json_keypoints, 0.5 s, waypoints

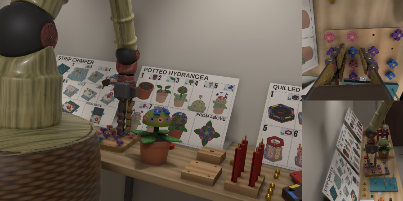R 520 274 49, -1 -1 -100, -87 -50 1, 33. Base. Camera -255 -707 412, 67 72 -19, 74 -66 8
{"arm": {"points": [521.0, 274.8, 169.1, 543.4, 287.2, 48.9, 497.4, 261.0, 49.3]}, "base": [0.0, 0.0, 0.000]}

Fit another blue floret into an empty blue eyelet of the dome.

{"arm": {"points": [521.1, 274.6, 169.4, 538.2, 283.9, 49.2, 502.6, 263.6, 49.6]}}
